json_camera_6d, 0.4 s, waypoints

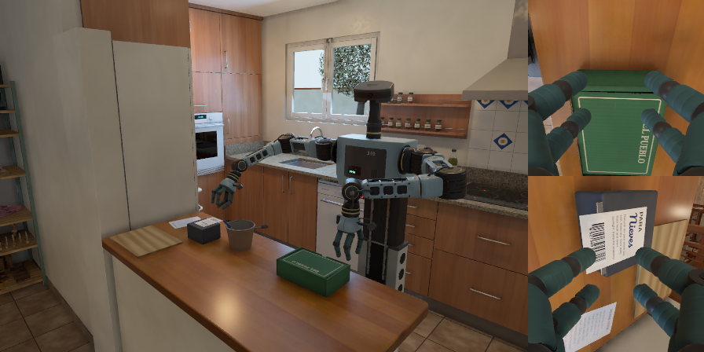R -224 137 1754, -44 85 -27, -53 -49 -69, 31, tips 18 -24 131, 19 23 131, -19 24 131, -19 -23 131. L 289 260 1218, 0 97 23, -68 17 -71, 45, tips 19 31 131, 19 -31 131, -19 -31 131, -19 31 131. Base. Camera 1627, -1 -97 -23
{"right": {"position": [-0.224, 0.137, 1.754], "rotation": [0.725, 0.158, -0.671, -0.530, -0.495, -0.689], "gripper": 0.031, "thumb": [0.018, -0.024, 0.131], "index": [0.019, 0.023, 0.131], "middle": [-0.019, 0.024, 0.131], "ring": [-0.019, -0.023, 0.131]}, "left": {"position": [0.289, 0.260, 1.218], "rotation": [0.732, 0.153, -0.664, -0.682, 0.168, -0.712], "gripper": 0.045, "thumb": [0.019, 0.031, 0.131], "index": [0.019, -0.031, 0.131], "middle": [-0.019, -0.031, 0.131], "ring": [-0.019, 0.031, 0.131]}, "base": [0.000, 0.000, 0.000]}

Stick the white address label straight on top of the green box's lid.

{"right": {"position": [-0.224, 0.165, 1.759], "rotation": [0.725, 0.157, -0.671, -0.531, -0.494, -0.689], "gripper": 0.028, "thumb": [0.018, -0.021, 0.131], "index": [0.019, 0.019, 0.130], "middle": [-0.019, 0.019, 0.130], "ring": [-0.019, -0.019, 0.130]}, "left": {"position": [0.289, 0.260, 1.218], "rotation": [0.732, 0.153, -0.664, -0.682, 0.168, -0.712], "gripper": 0.046, "thumb": [0.019, 0.031, 0.131], "index": [0.019, -0.031, 0.131], "middle": [-0.019, -0.032, 0.131], "ring": [-0.019, 0.032, 0.131]}, "base": [0.000, 0.000, 0.000]}
